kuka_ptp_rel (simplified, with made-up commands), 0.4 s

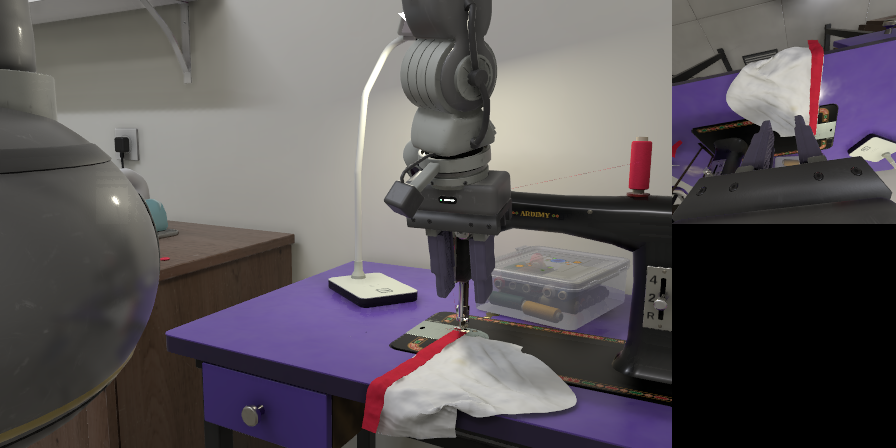R joints 29 57 11 114 -4 -3 -32, 482 -126 112, 26 6 -96, -20 98 0, 31. Torso joints 255. Camera -76 -469 283, 72 68 -16, 69 -73 -1

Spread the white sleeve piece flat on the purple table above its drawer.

PTP_REL {A1 -2.50, A2 9.15, A3 -0.79, A4 -10.09, A5 0.22, A6 0.97, A7 0.53}
